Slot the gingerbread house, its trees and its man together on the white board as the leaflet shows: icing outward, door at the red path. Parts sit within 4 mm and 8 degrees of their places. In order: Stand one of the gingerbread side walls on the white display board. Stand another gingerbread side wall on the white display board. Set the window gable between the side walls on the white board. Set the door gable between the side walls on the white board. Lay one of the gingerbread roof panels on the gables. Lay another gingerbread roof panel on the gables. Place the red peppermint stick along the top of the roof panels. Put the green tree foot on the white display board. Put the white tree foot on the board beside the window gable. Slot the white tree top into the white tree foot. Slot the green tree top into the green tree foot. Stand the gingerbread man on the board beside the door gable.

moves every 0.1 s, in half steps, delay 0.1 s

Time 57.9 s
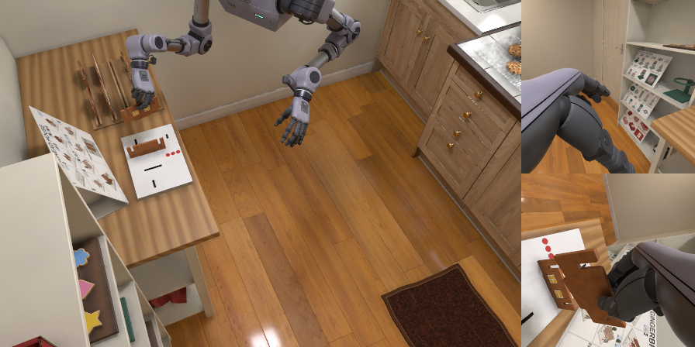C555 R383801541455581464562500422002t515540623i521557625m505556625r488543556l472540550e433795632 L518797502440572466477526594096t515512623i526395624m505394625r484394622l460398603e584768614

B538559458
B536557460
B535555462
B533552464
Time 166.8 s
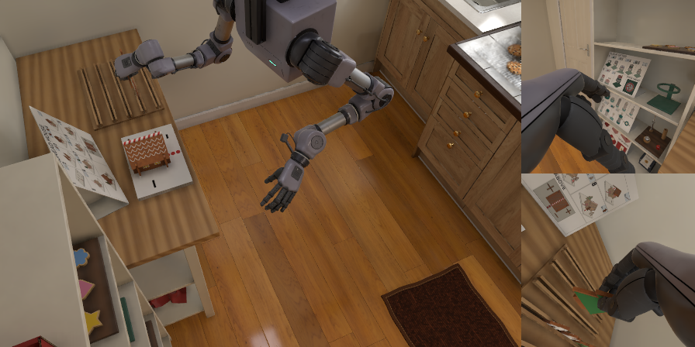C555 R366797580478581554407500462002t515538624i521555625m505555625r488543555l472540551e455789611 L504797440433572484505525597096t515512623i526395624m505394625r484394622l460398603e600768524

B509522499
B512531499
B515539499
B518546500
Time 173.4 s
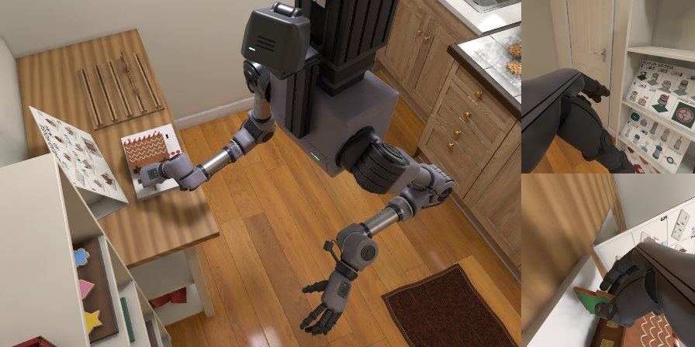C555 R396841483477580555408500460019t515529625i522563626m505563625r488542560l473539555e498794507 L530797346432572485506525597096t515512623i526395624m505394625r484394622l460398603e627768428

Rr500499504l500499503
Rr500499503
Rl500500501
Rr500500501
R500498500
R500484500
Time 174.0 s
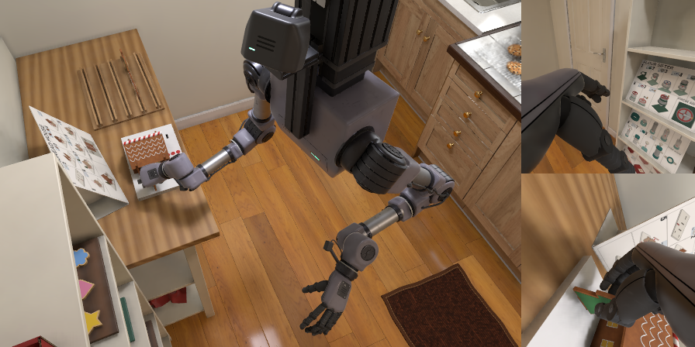C555 R396841483477580555408500460020t515529625i522564626m505564625r489540566l473538559e498794507 L530797346432572485506525597096t515512623i526395624m505394625r484394622l460398603e627768428

R500466500
R496450503
R487440506495498497500i500501500m500501500
R462444516487494492500
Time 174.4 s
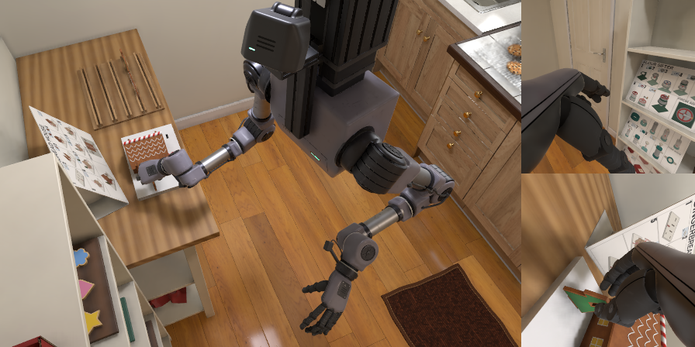C555 R395834483476580554408500460019t515529625i522564626m505564625r489540566l473538559e498794509 L530797345432572485506525597096t515512623i526395624m505394625r484394622l460398603e627768428

R438452528478490487500
R426458532475488484500t500499500
R426460532473488484500m500501500
R428462530471488484500i500501500
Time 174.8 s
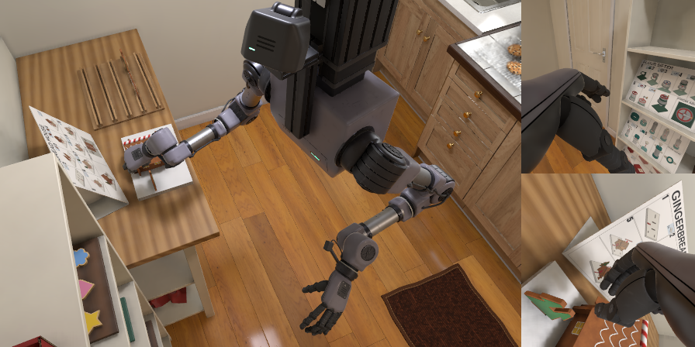C555 R384823488481589541412502453020t515529625i522565626m505564625r489540566l473538559e481785525 L530797346432572485506525597096t515512623i526395624m505394625r484394622l460398603e627768428

R426460532473488482500
R424460533473488482500t500499500
R428464532471488484500
R430464532473488486500i500501500m500501500
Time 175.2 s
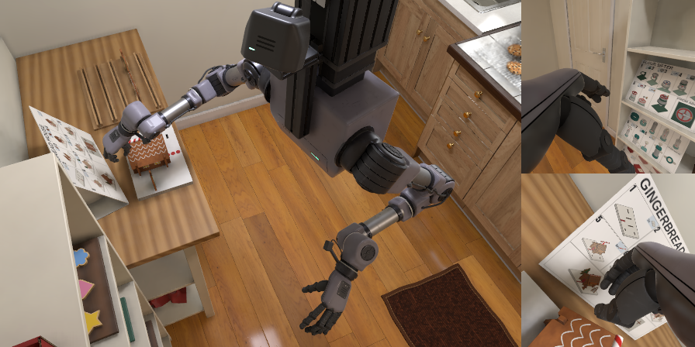C555 R368815494490597521417503445022t515528625i522566626m505565625r489540566l473538559e462766541 L530797346432572485506525597096t515512623i526395624m505394625r484394622l460398603e627768428

R438468528476490488500
R456478517482494491500
R470486513489496494500
R487494506493498497500
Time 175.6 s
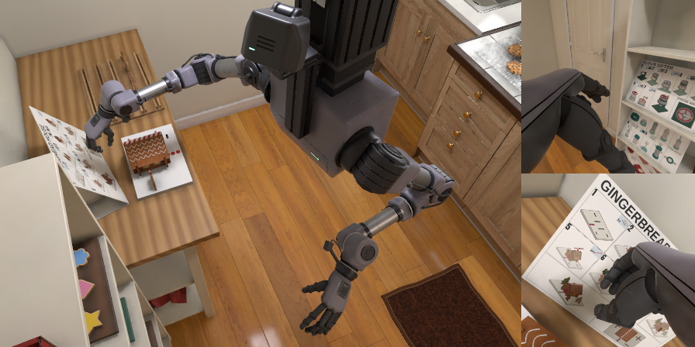C555 R355808500498600503421500439024t515528625i522566626m505566625r489540566l473538559e451755541 L530797346432572485506525597096t515512623i526395624m505394625r484394622l460398603e627768428

hold
R500502500
hold
hold
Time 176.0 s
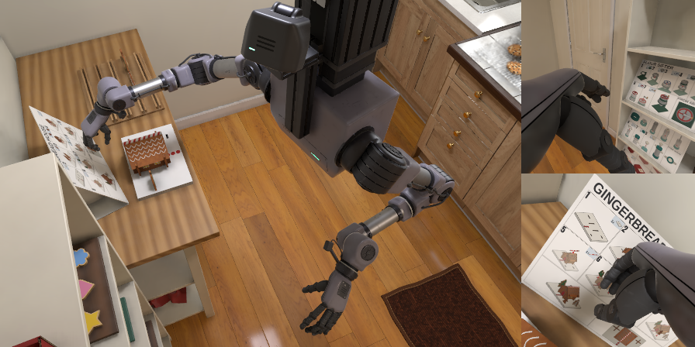C555 R353808500499600500422500438024t515528625i522567626m505566625r489540566l473538559e449755540 L530797346433572485506525597096t515512623i526395624m505394625r484394622l460398603e627768428

B500499500
B498494498
B496485494
B493475489
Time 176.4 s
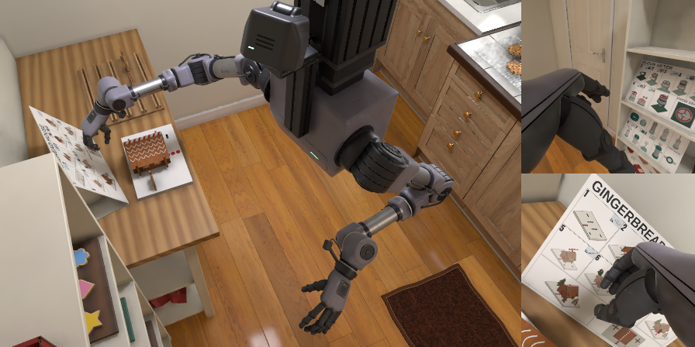C555 R353808502499600500421499438024t515528625i522567626m505566625r489540566l473538559e449755541 L529797347432572485506526596096t515512623i526395624m505394625r484394622l460398603e627768429

B491465485
B488456482
B486449479
B484443476
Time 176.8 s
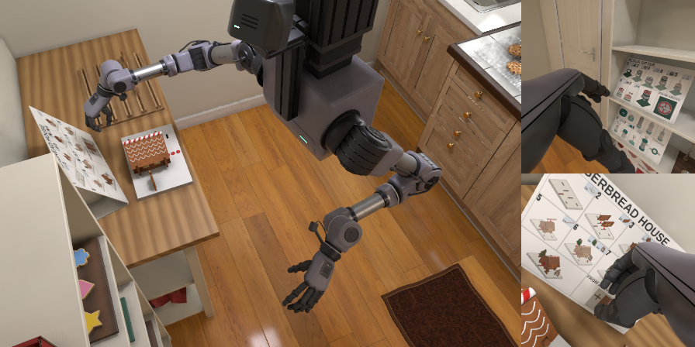C555 R349808528499600500418499442024t515528625i522567626m505566625r489540566l473538559e448755558 L518797364432572489511525596096t515512623i526395624m505394625r484394622l460398603e620768439

B483439474
B482437473
B482436473
B483437474
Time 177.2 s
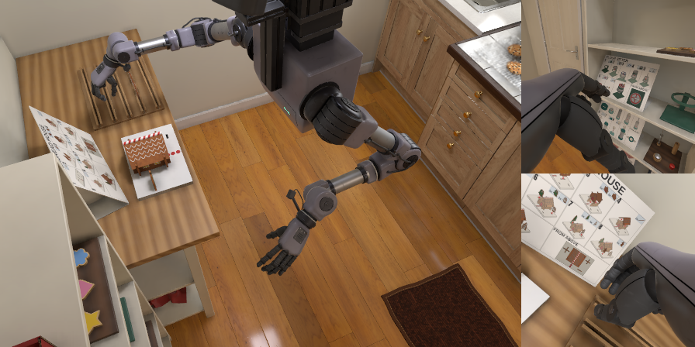C555 R346808569499600500414499449024t515528625i522567626m505566625r489540566l473538559e447755591 L501797393431572494518525595096t515512623i526395624m505394625r484394622l460398603e609768459

B483440475
B485447477
B487452479
B489460483
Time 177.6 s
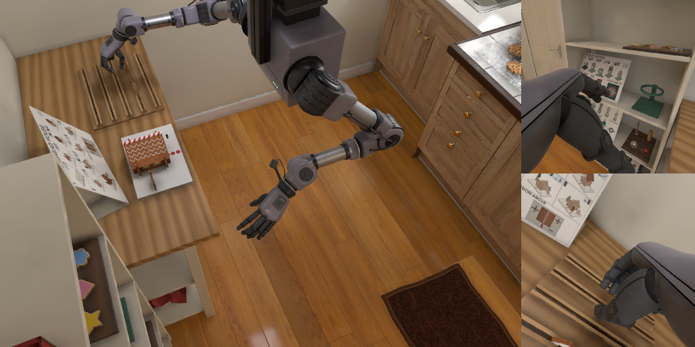C555 R346808609499600500410500455024t515528625i522567626m505566625r489540566l473538559e448755624 L488798421431572499526525593096t515512623i526395624m505394625r484394622l460398603e600768480

B491468486
B494477490
B497487495
hold
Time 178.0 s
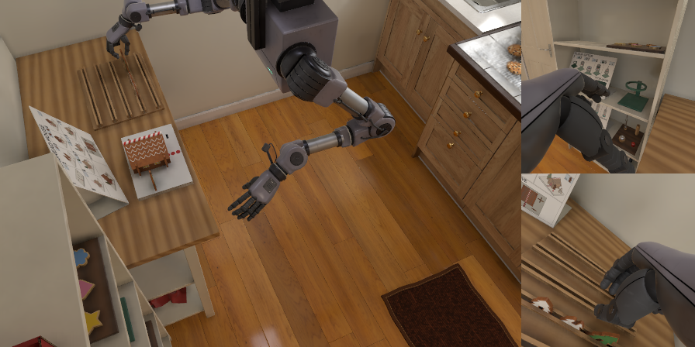C555 R348808629499600500409499459024t515528625i522567626m505566625r489540566l473538559e450755643 L482798436431572502529525592096t515512623i526395624m505394625r484394622l460398603e596768491

hold
hold
hold
hold
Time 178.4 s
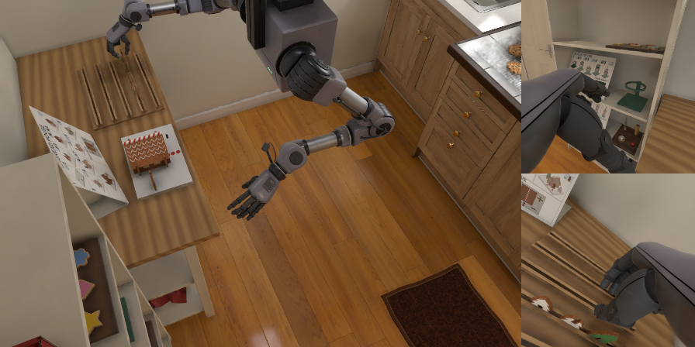C555 R348808629499600500409500459024t515528625i522567626m505566625r489540566l473538559e450755644 L482797436431572502529525592096t515512623i526395624m505394625r484394622l460398603e595768492

hold
R502510512
R505522519
R505548515
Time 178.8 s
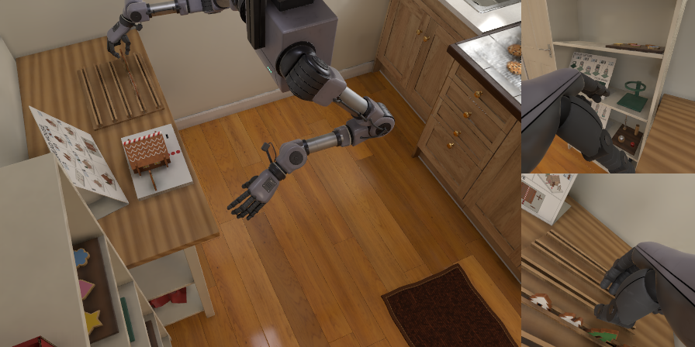C555 R348809631499600500409500459024t515528625i522567626m505566625r489540566l473538559e451755644 L482797436431572502529525592096t515512623i526395624m505394625r484394622l460398603e595768492

R501572506500502500500
R500582498
R500578500500500500500
R500564500
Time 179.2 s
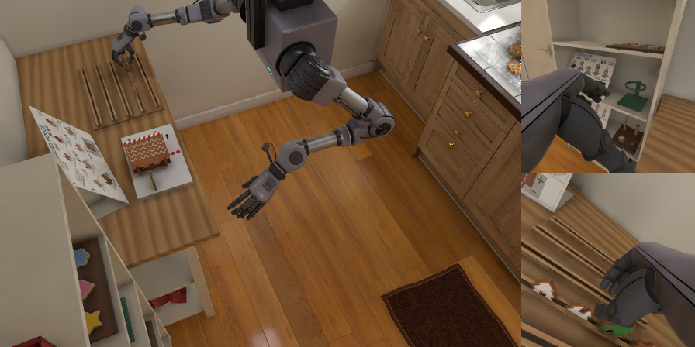C555 R348825632500600500409500460024t515528625i522567626m505566625r489540566l473538559e450762638 L482797436431572502529525592096t515512623i526395624m505394625r484394622l460398603e595768492

R500542500
R502524500
hold
R500500500
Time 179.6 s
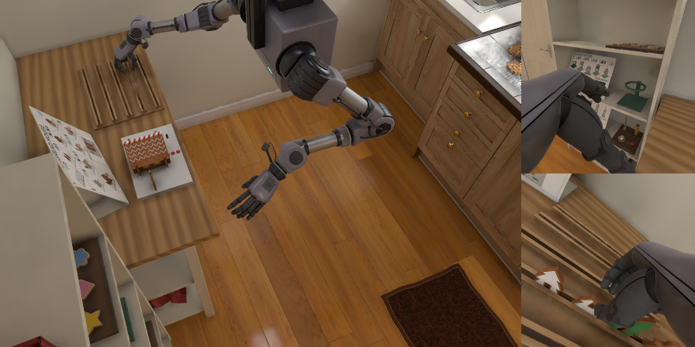C555 R348833632500600500409500459024t515528625i522567626m505566625r489540566l473538559e448766632 L482797436431572502529525592096t515512623i526395624m505394625r484394622l460398603e595768492

hold
hold
hold
R500500498
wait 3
R500516500
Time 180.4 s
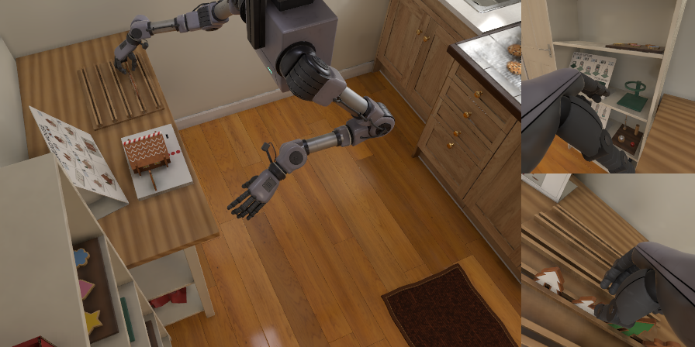C555 R348833632500600500409500460024t515528625i522567626m505566625r489540566l473538559e448766632 L482797436431572502529525592096t515512623i526395624m505394625r484394622l460398603e595768492

R500534500t500503500i500497500m500498500
R500546500t500504499i500497499m500499499
R500548500t500509498i500495499m500496499r500500498l500500499
R500544500t500502500i500497500m500498500r500500499l500500501
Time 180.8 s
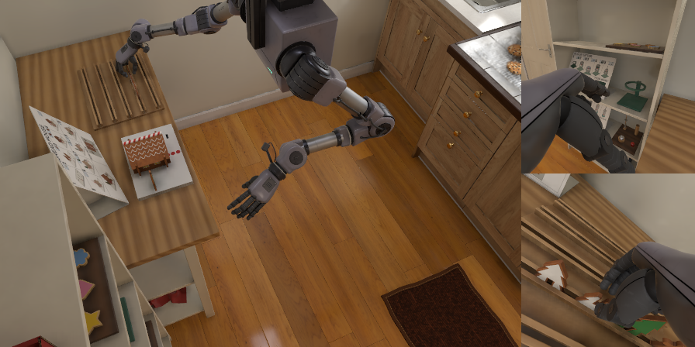C555 R348839632500600499409500459020t515530625i522564626m505565625r489540566l473538559e446768628 L482797436431572502529525592096t515512623i526395624m505394625r484394622l460398603e595768492

R500534500t500501500i500499500m500500501l500500501
R500518500t501506498i500496499m500497499r500500499l500500499
R500504500t500499500i500499500m500498500r500500501l500500499
Rt500503499i500498499m500498499r500500501
